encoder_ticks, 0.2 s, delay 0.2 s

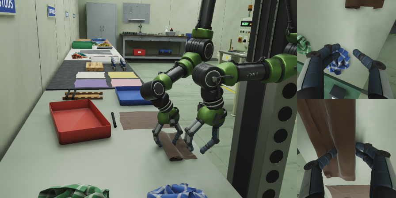R joints -35 2 71 23 -106 35, 309 -8 839, 0 0 -100, 100 0 0, 45, tips 0 -32 146, 12 30 146, -12 31 146. L joints 2 -29 115 0 -106 -2, 280 226 931, 34 0 -94, -94 0 -34, 31, tips 0 24 146, 12 -23 146, -12 -23 146. Torso joints 832. Base. Camera 609 937 1316, -21 -93 -29, -98 21 4
1645,2071,2851,2307,844,2447,45,0,-32,146,12,30,146,-12,31,146,2065,1716,3357,2043,844,2031,31,0,24,146,12,-23,146,-12,-23,146,832,0,0,2048

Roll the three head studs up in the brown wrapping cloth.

1645,2071,2851,2307,845,2447,26,0,-30,146,12,22,147,-12,23,147,2065,1716,3357,2043,844,2031,31,0,25,145,12,-23,146,-12,-23,146,832,0,0,2048
